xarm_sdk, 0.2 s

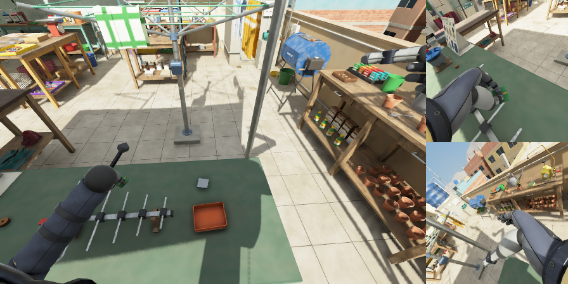R 460 -210 634, 81 49 -33, 48 -87 -11, 96, tips 15 -12 123, 21 106 124, 4 106 125, -13 107 122, -28 104 102. L 420 436 174, 34 -7 -94, -19 -98 0, 1, tips 15 -36 124, 16 -59 125, 7 -45 63, -10 -43 56, -22 -42 51. Base. Camera 131 16 720, 71 14 -69, 20 -98 0
right.set_servo_cartesian([459.7, -209.9, 633.8, -161.5, -69.9, 11.3])
right.set_gripper_position(850)
right.move_thumb(14.9, -12.0, 123.1)
right.move_index(21.1, 105.6, 124.2)
right.move_middle(3.9, 106.3, 125.3)
right.move_ring(-12.5, 106.7, 121.6)
right.move_little(-28.2, 104.4, 102.2)
left.set_servo_cartesian([419.9, 435.8, 174.1, 179.9, -20.5, -10.7])
left.set_gripper_position(8)
left.move_thumb(15.1, -36.2, 123.9)
left.move_index(15.7, -59.2, 124.7)
left.move_middle(6.6, -44.9, 63.0)
left.move_ring(-10.1, -43.3, 55.8)
left.move_little(-21.9, -41.9, 51.3)
base.move(0.0, 0.0, 0.0)

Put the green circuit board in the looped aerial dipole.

right.set_servo_cartesian([459.5, -210.0, 634.0, -161.5, -69.9, 11.3])
left.set_servo_cartesian([383.4, 474.4, 171.5, 180.0, -19.9, -3.1])
left.set_gripper_position(0)
left.move_thumb(16.1, -46.7, 120.7)
left.move_index(17.8, -49.2, 121.6)
left.move_middle(6.5, -45.0, 62.9)
left.move_ring(-10.4, -42.7, 56.0)
left.move_little(-21.5, -41.8, 51.6)
